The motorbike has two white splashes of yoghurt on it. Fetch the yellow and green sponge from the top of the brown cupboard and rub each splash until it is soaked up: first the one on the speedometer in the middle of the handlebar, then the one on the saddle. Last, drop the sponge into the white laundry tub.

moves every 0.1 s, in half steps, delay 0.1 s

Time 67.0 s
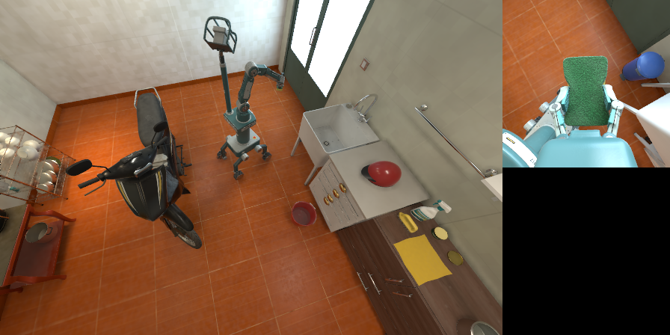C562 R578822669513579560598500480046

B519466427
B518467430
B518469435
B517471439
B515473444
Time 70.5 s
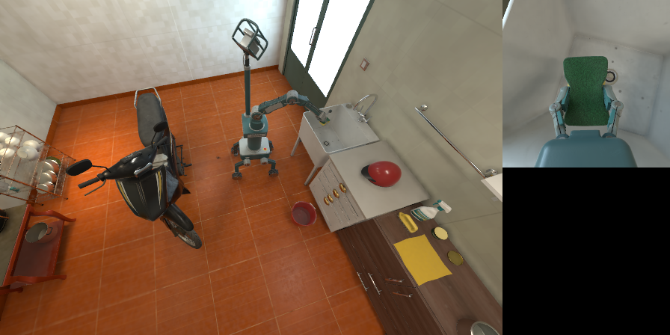C562 R691858583553576538558500418046

R513584499
R511568498
R507548499
R504530499
R501512499
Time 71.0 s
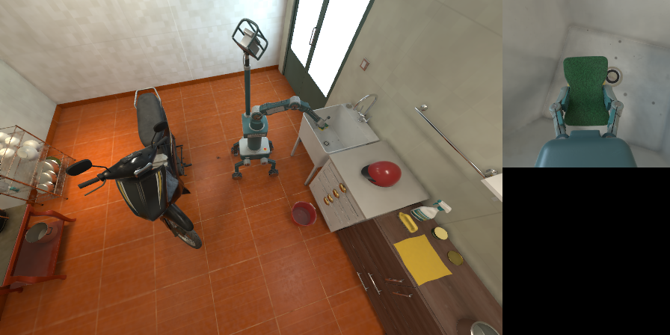C562 R695878583554576538558500418046

hold
R497496500
hold
R497496500500500500524
R499496499
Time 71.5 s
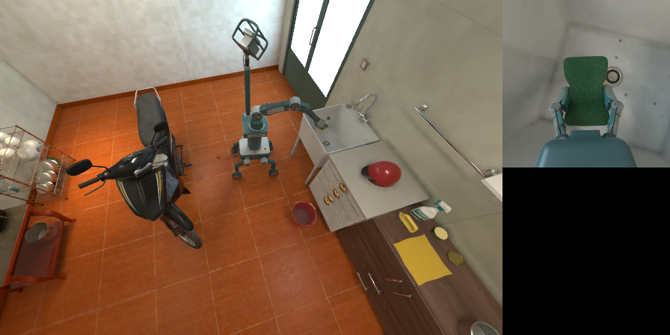C562 R695879583554576538557500418046

hold
hold
hold
hold
R497492500
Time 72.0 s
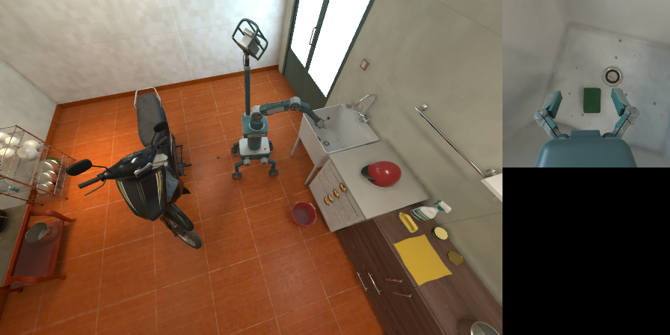C562 R695879583554576537557500418070

R494474497
R492452497
R487428495
R483414497
R479404495
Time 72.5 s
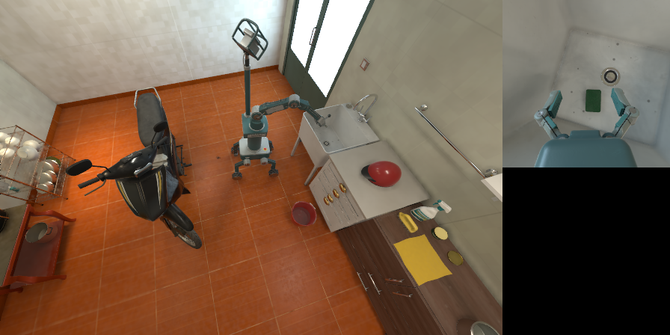C562 R693868582554575537557500418070

R472402496
R460406499
R449412501
R439416502
R432424504
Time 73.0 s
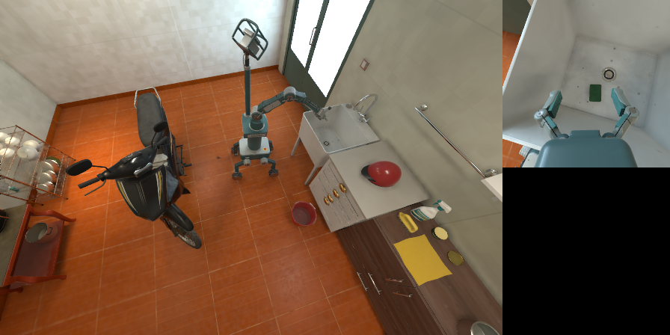C562 R683843582554575537557500418070

R428428505
R431434505
R439442502
R450452503
R463464502
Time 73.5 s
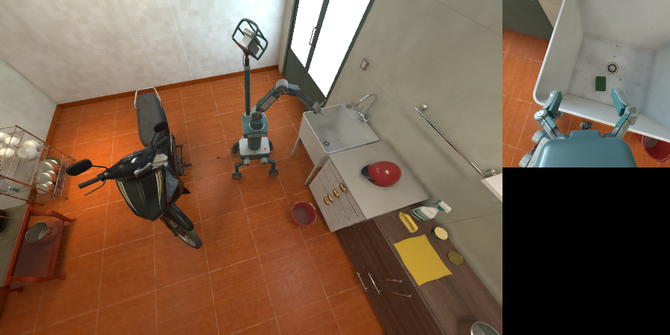C562 R665826583554575537557500418070

R476476501
R487486501
hold
hold
R499498499
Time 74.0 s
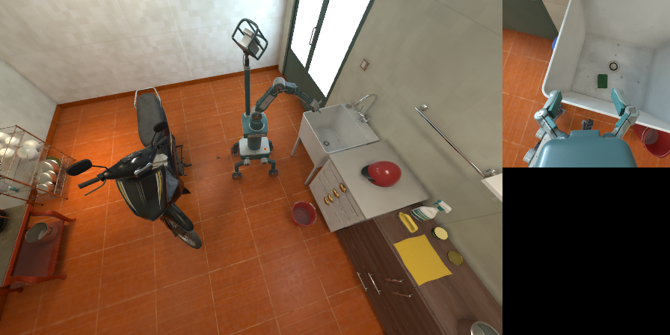C562 R661822584554576537557500418070

hold
hold
hold
hold
hold
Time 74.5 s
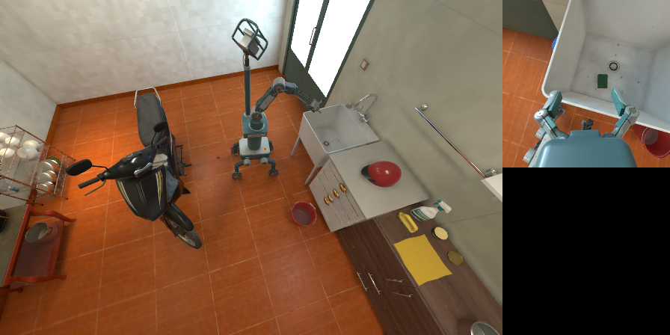C562 R661822583554576538558500418070

hold
hold
hold
hold
hold
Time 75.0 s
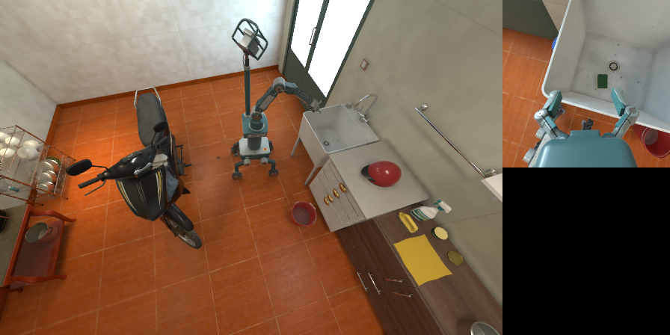C562 R661822583554576538558500418070

hold
hold
hold
hold
hold
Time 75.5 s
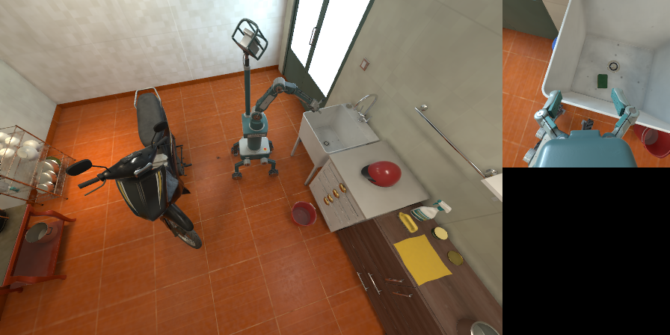C562 R661822583554576538558500418070

done
